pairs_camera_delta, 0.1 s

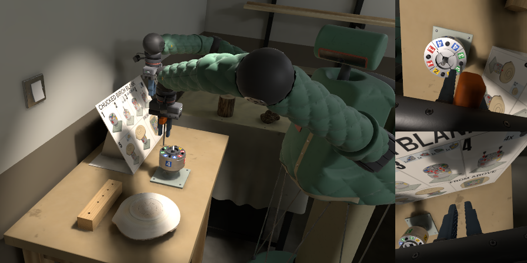R -199 -172 1406, -9 89 45, 24 -42 87, 14. L -124 4 1193, -10 89 45, -97 -19 17, 19. Camera 739, 10 -89 -45

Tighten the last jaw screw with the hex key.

R: position x=+0 y=+0 z=+0 | L: position x=-1 y=+2 z=+1 rotation rx=+0.0 ry=-0.2 rz=-0.2 grip=-19
